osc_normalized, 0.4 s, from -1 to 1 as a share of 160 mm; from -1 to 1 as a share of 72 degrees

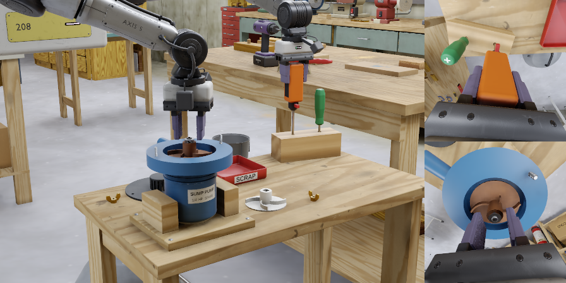R 529 137 206, 0 0 -100, 64 76 0, 36. L 277 618 235, 0 1 -100, -23 -97 -1, 42. Base. Camera 1582 -454 526, -82 50 -27, 53 85 -2

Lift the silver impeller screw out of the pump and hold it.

[0.002, -0.004, -0.030, 0.000, 0.000, 0.000, 0.23, -0.001, 0.001, -0.263, 0.000, 0.000, 0.000, 0.32, 0.000, 0.000, 0.000]
